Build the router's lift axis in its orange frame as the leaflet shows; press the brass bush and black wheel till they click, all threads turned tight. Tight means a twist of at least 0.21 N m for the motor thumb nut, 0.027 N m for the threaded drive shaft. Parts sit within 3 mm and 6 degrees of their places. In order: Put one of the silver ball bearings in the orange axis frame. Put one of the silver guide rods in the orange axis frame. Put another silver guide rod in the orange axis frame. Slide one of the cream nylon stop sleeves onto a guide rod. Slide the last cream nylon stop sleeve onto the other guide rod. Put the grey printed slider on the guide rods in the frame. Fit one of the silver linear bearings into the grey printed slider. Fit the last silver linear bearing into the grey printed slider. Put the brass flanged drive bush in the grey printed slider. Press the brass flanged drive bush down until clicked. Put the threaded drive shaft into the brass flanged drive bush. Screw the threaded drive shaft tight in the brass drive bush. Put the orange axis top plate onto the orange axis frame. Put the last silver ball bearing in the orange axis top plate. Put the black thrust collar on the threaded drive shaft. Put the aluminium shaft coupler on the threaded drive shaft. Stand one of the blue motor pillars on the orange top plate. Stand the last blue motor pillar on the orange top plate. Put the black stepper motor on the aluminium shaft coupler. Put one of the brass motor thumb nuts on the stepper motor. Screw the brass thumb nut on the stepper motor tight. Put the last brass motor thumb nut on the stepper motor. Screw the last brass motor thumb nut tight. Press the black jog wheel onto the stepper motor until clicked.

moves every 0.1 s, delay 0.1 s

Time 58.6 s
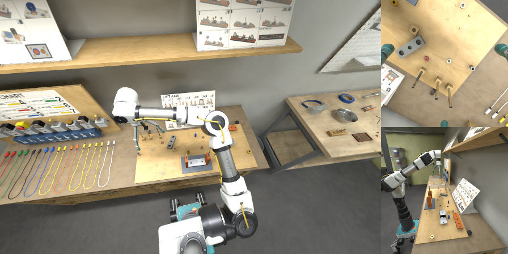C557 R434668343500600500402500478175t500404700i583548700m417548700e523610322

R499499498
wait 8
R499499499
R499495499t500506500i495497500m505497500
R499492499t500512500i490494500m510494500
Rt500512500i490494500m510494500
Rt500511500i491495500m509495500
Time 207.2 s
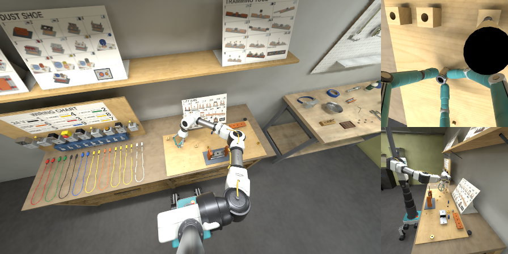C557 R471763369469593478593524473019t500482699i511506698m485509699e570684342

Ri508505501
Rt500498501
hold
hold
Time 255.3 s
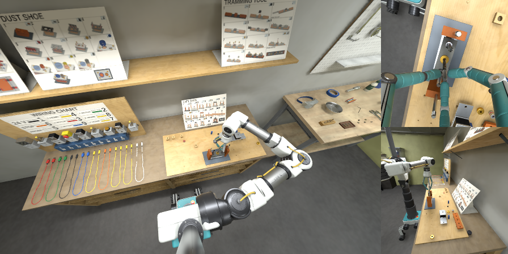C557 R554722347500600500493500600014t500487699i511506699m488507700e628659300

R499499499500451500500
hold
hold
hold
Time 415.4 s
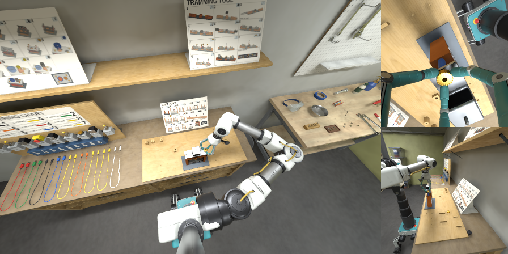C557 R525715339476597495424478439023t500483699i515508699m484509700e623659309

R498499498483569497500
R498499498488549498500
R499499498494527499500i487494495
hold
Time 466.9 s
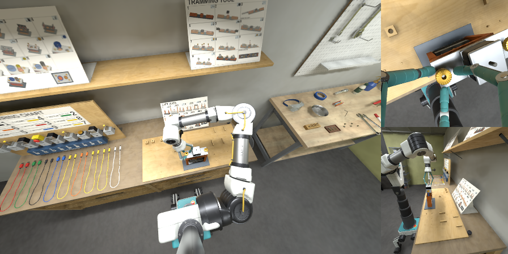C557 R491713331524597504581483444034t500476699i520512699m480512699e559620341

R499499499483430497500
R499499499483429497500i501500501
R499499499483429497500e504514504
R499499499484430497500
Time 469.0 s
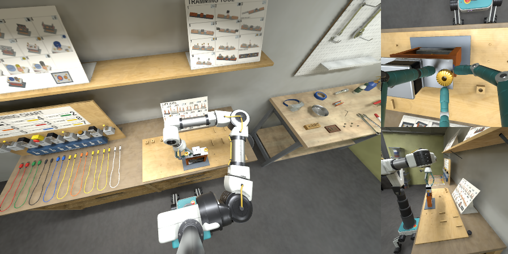C557 R491714331524597505409521535035t500476699i521512700m479512700e560639346

R499499498506525501500t500505500i495497500m505497500
R499499498511543502500t500506500i495497500m505497500
R499499499514558503500t500504498i494497498m504497498
R499500499516565503500t500507497i489495496m509494496e502492498
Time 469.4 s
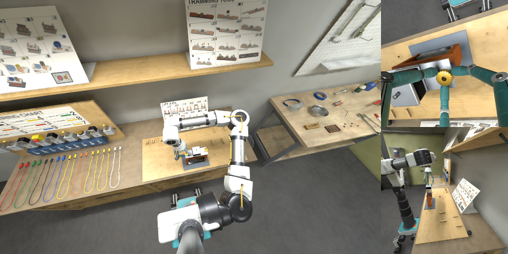C557 R491714331524597505424515563025t500481700i517508700m484510700e560638346

R499500499517568503500t500509497i486495495m512492495
R499499499517570503500e502488497
R499499499517570503500
R499499499518570504500i486495495m512491495
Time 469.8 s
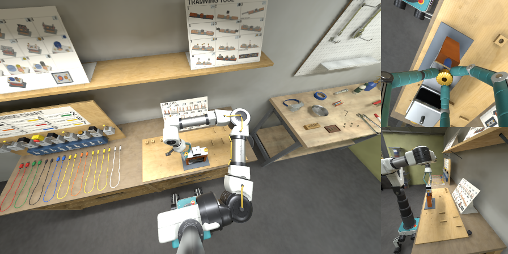C557 R491715331524597504492497600023t500483699i516508699m485510700e560635346

R500499499518570503500e502487496
R499499499518571503500
R499498499518571503500i485496495m512490495
R500499499518570503500t500507498i487497496m510491495
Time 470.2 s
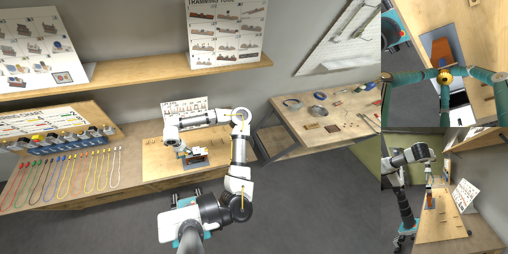C557 R491715331524597504567480572023t500483699i516508699m485510700e560631345

R500499499518570503500t500505499i490498497m508492497e500485495
R500499498517570503500i491497497m509493496
R499499498517570503500i490496496
R500499498517570503500i491496497
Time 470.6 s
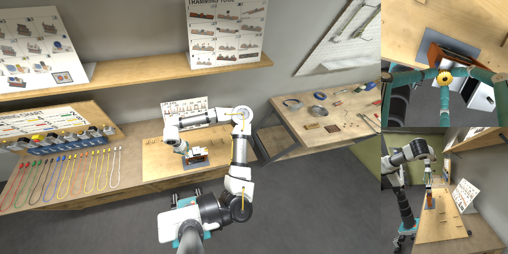C557 R491714331523597505597477496023t500482699i516509700m485509699e559626343

R499499498518570503500m507494497e499483494
R499499498518571503500
R499499499518571503500t500506498
R499500499517571503500
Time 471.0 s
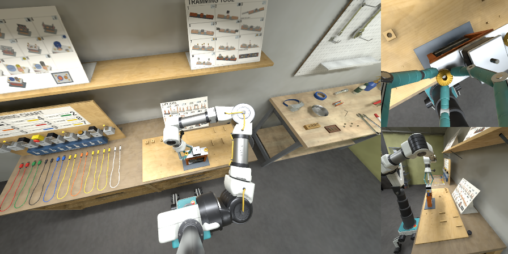C557 R491714331523597505563489423023t500482699i516509700m486509698e559621341

R499499499517570503500e497482492
R499499499517570503500
R499499499518570503500
R500500499518570503500
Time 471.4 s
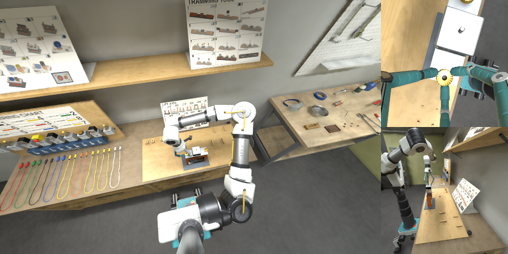C557 R491714331523597505487508401023t500482699i516508700m485509698e557615339

R500500499517570503500m505494499e495481490
R499500499516567503500t500507498i489497497m506493499
R499499499512548502500t500509498i488496496m508492498
R499500499507526501500t500508498i491496497m507493498
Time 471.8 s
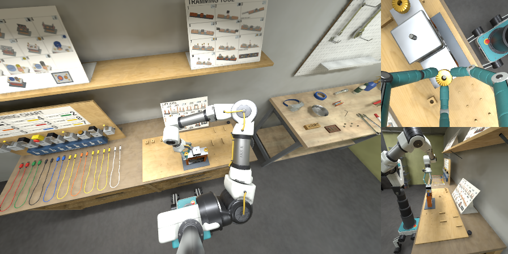C557 R491714331524597505421522443023t500481699i515508699m484509699e555609336

Rt500509497i490495497m509493497
R500500499
Rt500510496i489495496m511492496
Rt500511496i488494496
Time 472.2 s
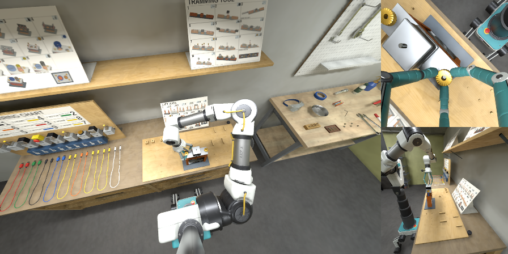C557 R491714331523597505414523455023t500482699i515508699m484509699e554607335

R499499499500499500500t500505498i494497498m506496498
R499499499499496499500t500500501i500500501m500500501
R499498499496484499500t500499500i501500500m499500500
R499496499492466498500t500498500i501501500m499501500
R500496499488450497500t500498500i502501500m498501500
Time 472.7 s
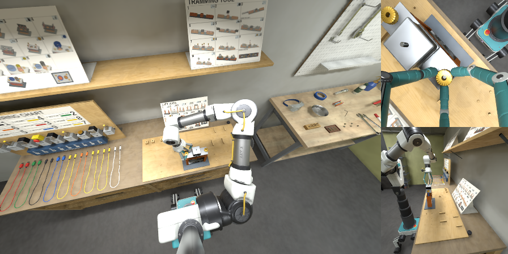C557 R491714331524597505417523450026t500480699i516509699m483509699e554607335

R500496499485439497500t500497500i502501500m498502500
R499498498484433497500t500498500e508518509
R499498498483430497500i502501500m499501500
R499499498483430496500i502501500m499501500
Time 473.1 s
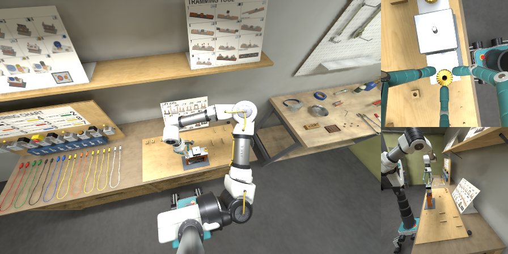C557 R491713331523597505464513407031t500477699i518510699m481511699e557613338

R499499499483430496500t500499500
R499499499483430496500i501501500m499501500e504517507
R499499499483429497500
R499499498483429497500
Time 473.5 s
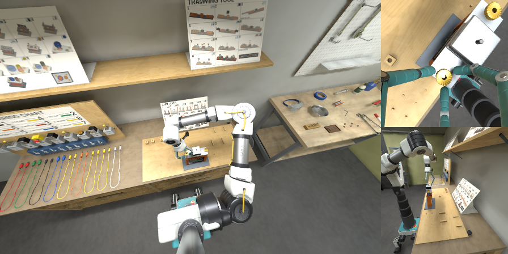C557 R491713331524597505544494410034t500476699i520511699m480512699e558619341

R500499498483430497500
R499499499483430497500e504516505
R499499499483430496500
R499500498483429496500
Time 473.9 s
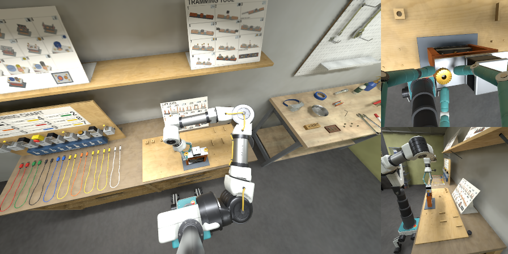C557 R491713331523597504594479473035t500476699i521512699m480512699e559625343

R499499499483429497500
R499499499483430497500e504515504
R499499499483430497500
R499499498483430497500e504512503
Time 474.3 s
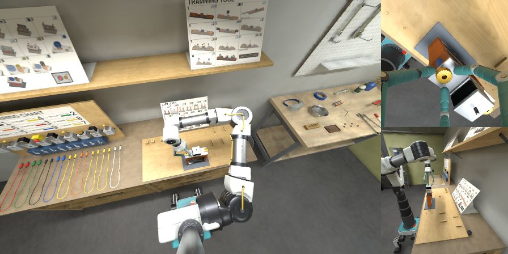C557 R491713331524597504581478554035t500476699i521512699m480512699e560630344

R499499498483429496500
R499499498483429496500
R499499499483430496500e502512503
R499499499483430497500
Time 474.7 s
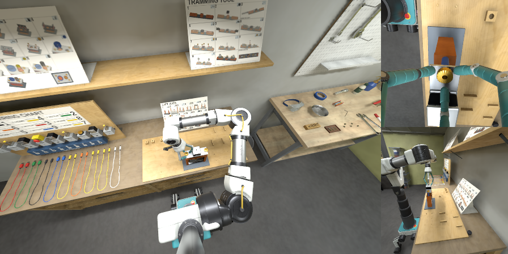C557 R491713331524597505514492599035t500476699i521512699m480512699e560634345

R499499499483430497500
R500501498483430496500e503510502
R499503498483430496500
R499504499486442497500
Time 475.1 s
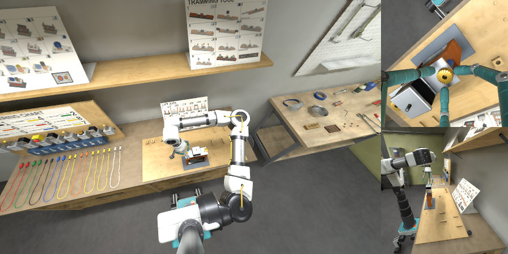C557 R491714331523597505438511577035t500476699i521512699m480512699e560638346

R499502499491463498500
hold
hold
hold
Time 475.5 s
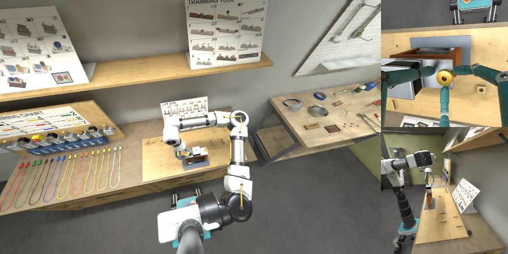C557 R491715331524597505409521535035t500476699i521512699m480512699e560641347

hold
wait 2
R499499499501502500500t500504500i496498500m504498500
R499499499502507500500
R499499498506523501500t500504500i496498500m504498500
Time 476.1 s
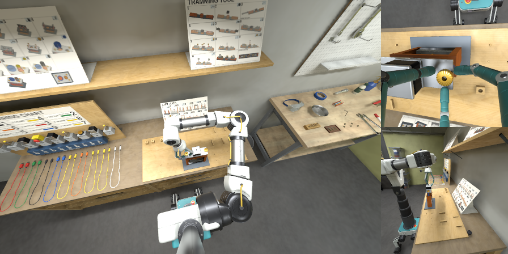C557 R491715331524597505408521534033t500477699i520511699m480512699e560641347

R499499498510541502500t500504500i500499500m504497500e502493498
R499500498514556503500t500504500
R499499499516564503500t500501500i497499499m502498499
R499499499516567503500t500505498i490496497m507495497
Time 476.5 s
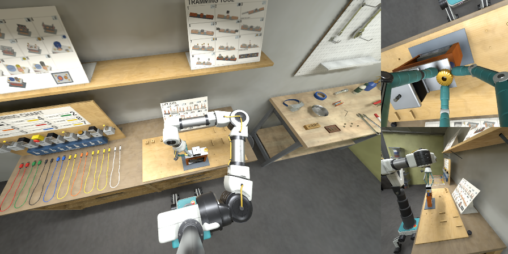C557 R491715331524597505428514568026t500481700i518510700m484510700e560638346

R499499499517568503500t500509497i485493495m512491495e502489497
R499499499517568504500t500508497i487495496m511492496
R499499498517568503500t500506498i490497497m508493496
R499499499517568504500
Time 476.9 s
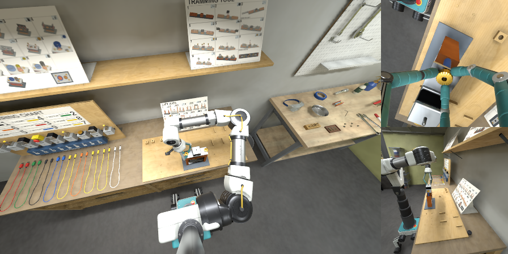C557 R491715331524597505497496600023t500482699i516508699m485510699e560635346

R499499499517568503500t500505499e502489497
R499499499517568503500m509493496
R499499499517568503500
R499499499517568503500e501487496
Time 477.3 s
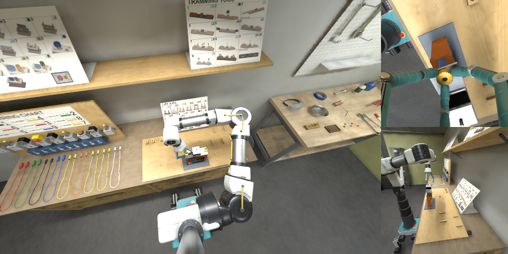C557 R491715331523597504569480570023t500482698i516509699m485510699e560632345

R499499499517568503500
R500499498517568503500
R499499498517568503500
R500499499517568503500e500486495
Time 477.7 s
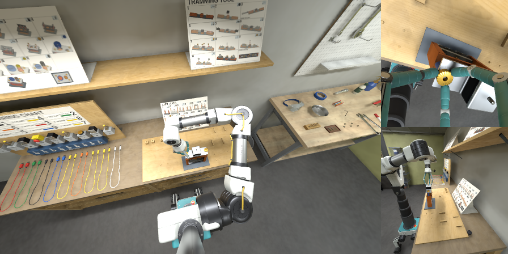C557 R491715331523597505597477496023t500482698i516509699m485510699e560628344

R499499499517568503500m507493498
R499499499517568503500
R499500499517568503500e498484494
R499500499516568503500
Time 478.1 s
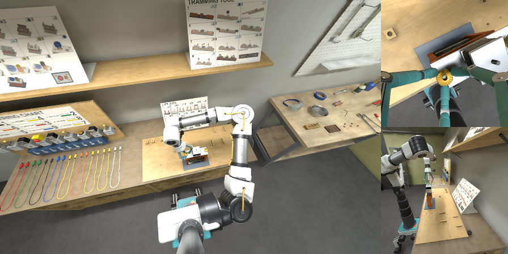C557 R491715331523597505565488425023t500482699i516509699m485509698e559623342

R499500499516568503500
R499499499517568503500e497483493
R500499499517568503500
R499499499517568503500
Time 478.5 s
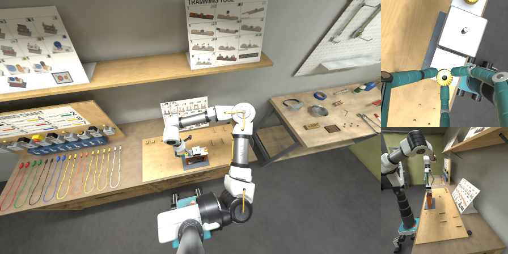C557 R491715331523597505492507401023t500482699i516509699m485509698e558618340

R500500499516565503500e496483491
R500500499511546502500
R500500499506525501500t500508498i489499498m506492498
R500500498t500509497i487499497m506490497
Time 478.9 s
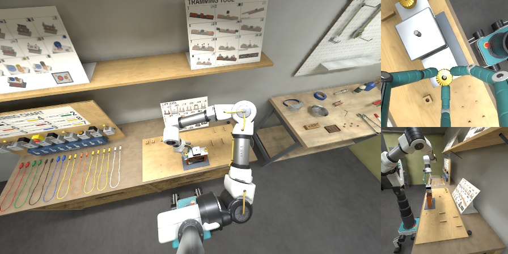C557 R491715331523597505429521433024t500481699i517507699m486511698e556611337

R499499499499497500500t500510497i486499497m507488497
Ri487500497m507487497
hold
Rm507486496
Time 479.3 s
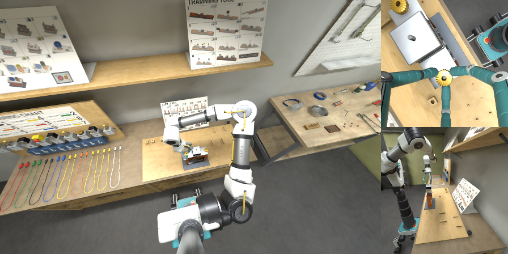C557 R491715331523597505426521436023t500481699i516507699m486511699e556611337

hold
R499500499500499500500t500506498i491500498m505491498
R499500499500497499500t500502500i498500500m501498500
R499499499499492500500t500499500i501500500m499501500
